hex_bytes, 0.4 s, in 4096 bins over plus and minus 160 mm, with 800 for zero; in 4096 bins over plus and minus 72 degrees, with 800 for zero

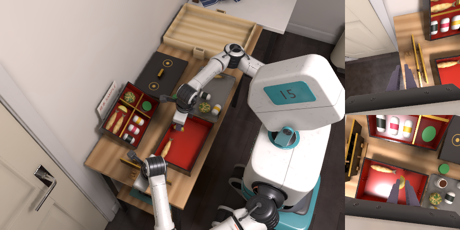R -9 1204 676, -11 99 5, 32 -1 95, 19. L -168 1200 428, -31 94 15, 45 0 89, 15. Camera 1294, -3 85 52, 100 3 0

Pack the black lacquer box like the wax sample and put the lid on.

83474D8627F37FA858DB2800801800800800800E2B
